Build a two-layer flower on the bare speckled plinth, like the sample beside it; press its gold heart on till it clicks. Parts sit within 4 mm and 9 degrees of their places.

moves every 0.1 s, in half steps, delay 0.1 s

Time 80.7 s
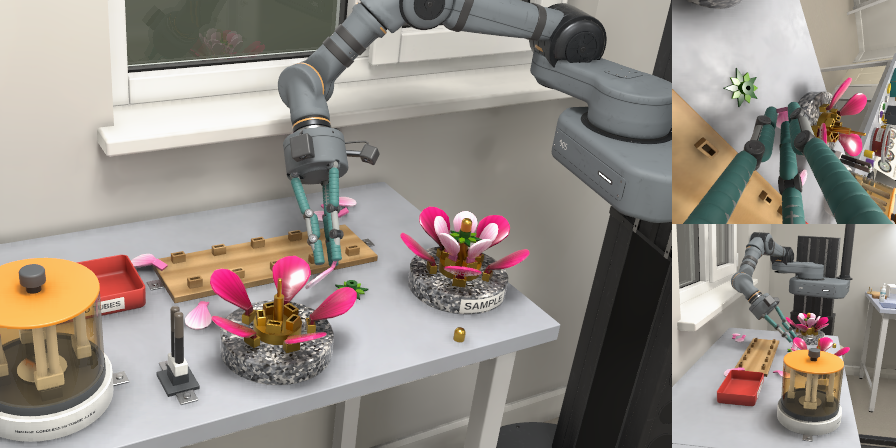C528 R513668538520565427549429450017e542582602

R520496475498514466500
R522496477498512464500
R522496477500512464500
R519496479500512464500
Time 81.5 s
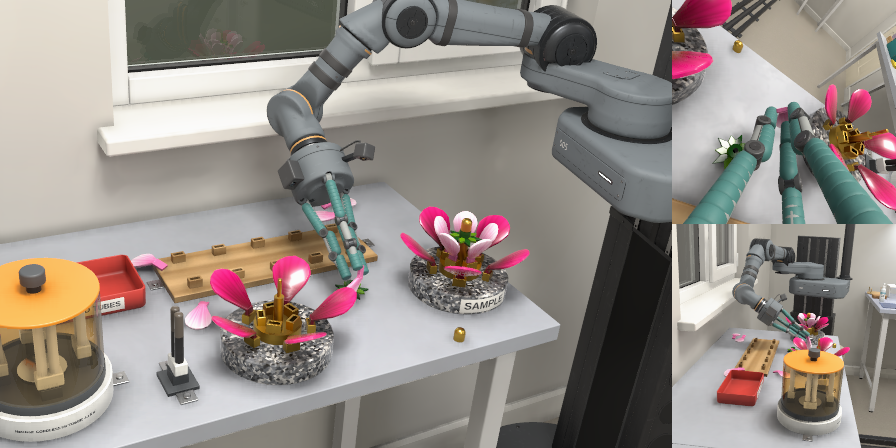C528 R522666529538549422496416445017e536589596

R519494483502508464500
R517496483504508464500
R515496485504506464500
R517494485506506464500
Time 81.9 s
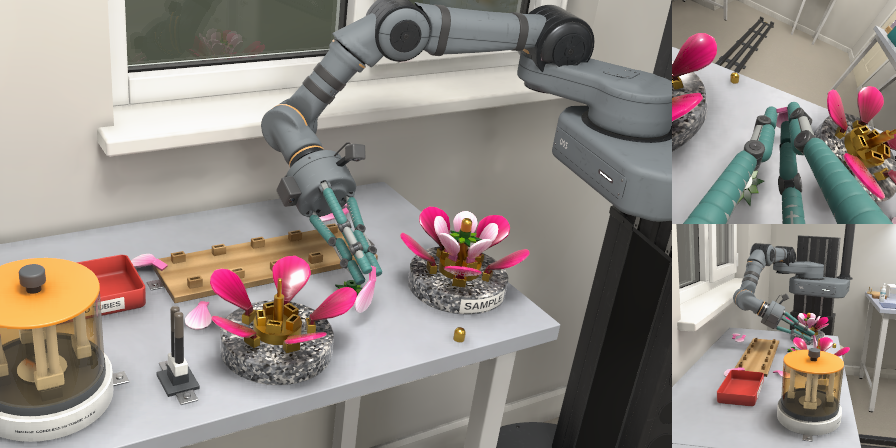C528 R525665525546540421471423444017e533594593

R517496487506506464500
R515498487506504464500
R513500487507504462500
R513502487508502464500
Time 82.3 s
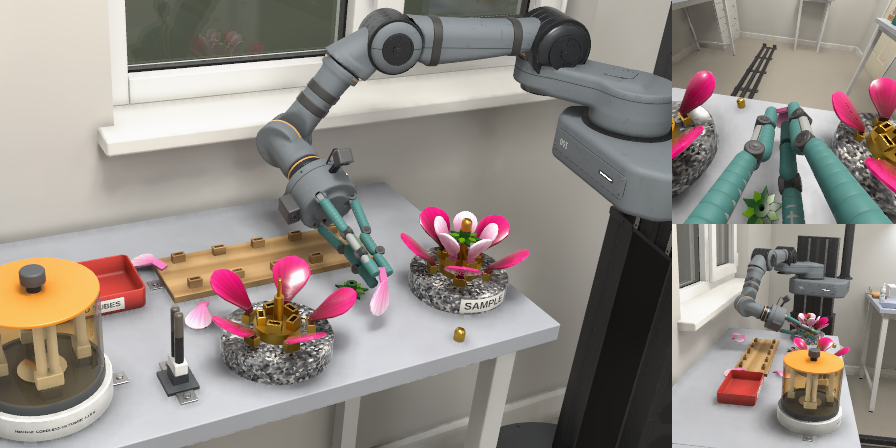C528 R528664523552532421452434442017e530599590

R513510489508502466500
R509518491508502470500
R504524494503502480500
R500524496
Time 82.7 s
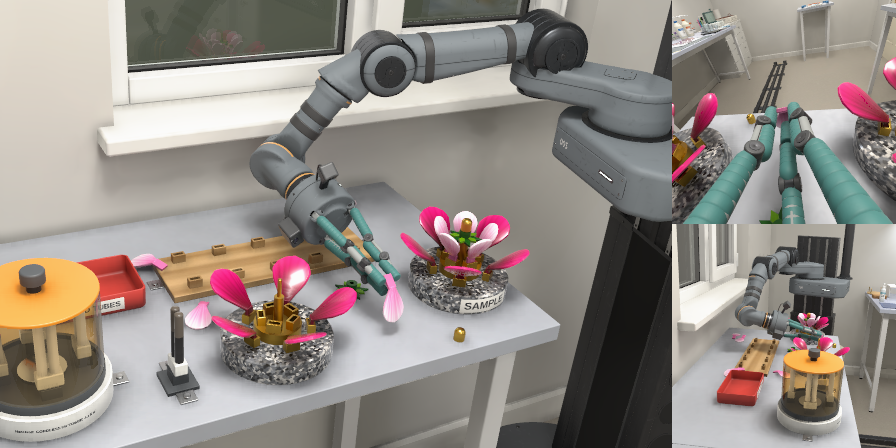C528 R531667520558523422437452439017e528609587

R500516498500500500500
hold
hold
hold
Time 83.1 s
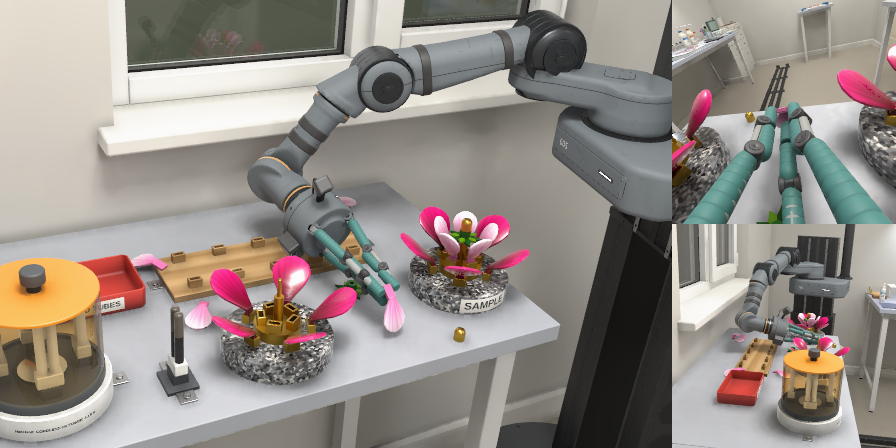C528 R531669520558523422437452439017e529611586

R500506500
R498512500502500500500
R498512500
R498508502500500500521
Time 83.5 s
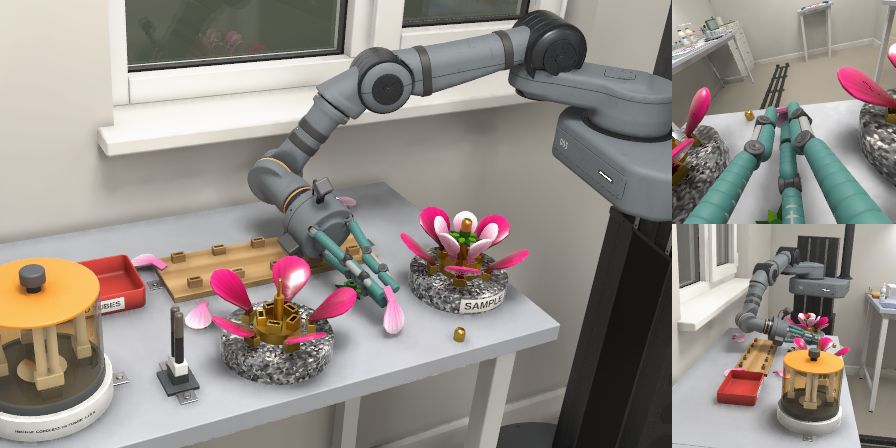C528 R530671520558524422437452439017e529612586

hold
hold
hold
hold
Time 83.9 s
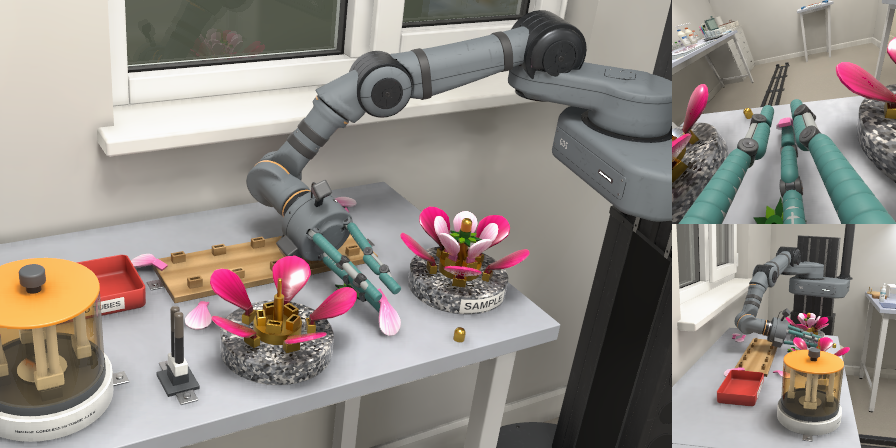C528 R530672520558523422437452439038e529613586

hold
R498500502
R487494519
R474488536
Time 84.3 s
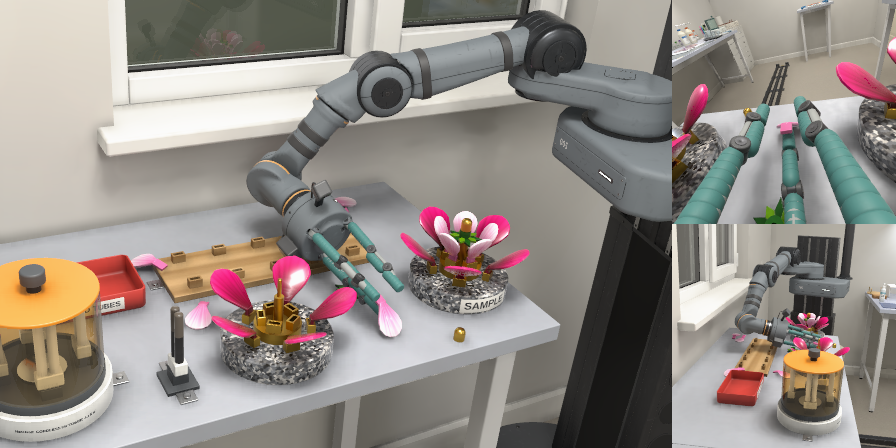C528 R529671522558523422437452439038e528613587

R465482548500498500500
R465482548
R478488529
hold
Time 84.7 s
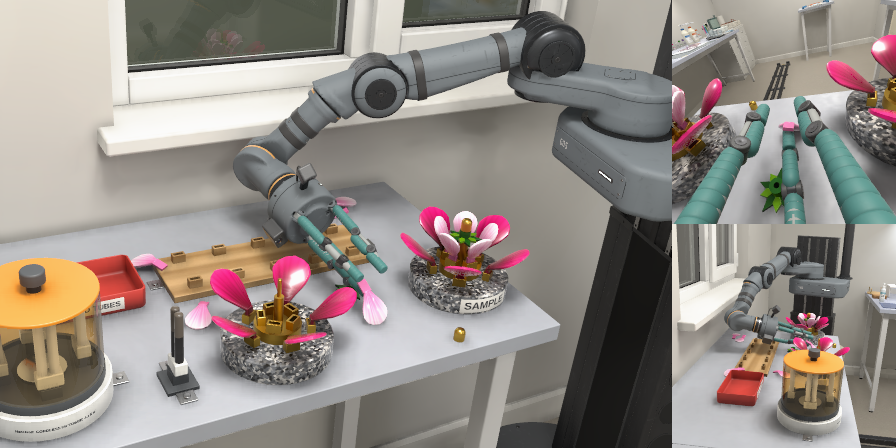C528 R522668531558524422437452438038e527616592

R502498498
hold
hold
R502504498511500509500
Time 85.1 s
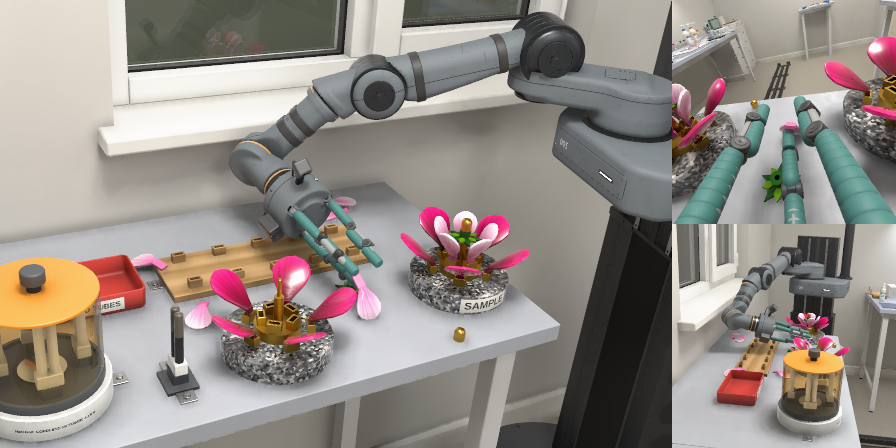C528 R523668531558524422437452438038e527616592

R504508494523500518500e506418500
R507508492529500522500
R507512492530500524500
R507512490530500524500
